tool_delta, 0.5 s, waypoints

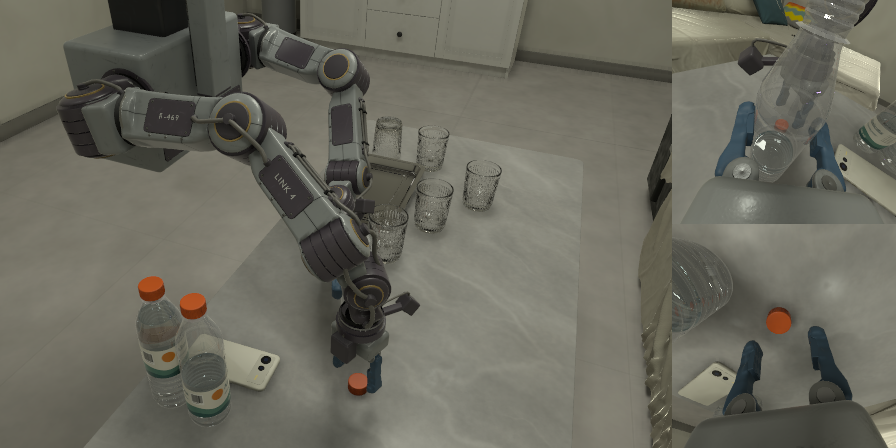R 51 646 540, 0 100 0, 73 0 -68, 52. L 55 572 644, 20 21 -96, -98 1 -20, 60. Base. Camera 701, 2 58 82, 100 -3 0

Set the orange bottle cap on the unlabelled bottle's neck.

R510496536 L498500488500500500494 B500500500
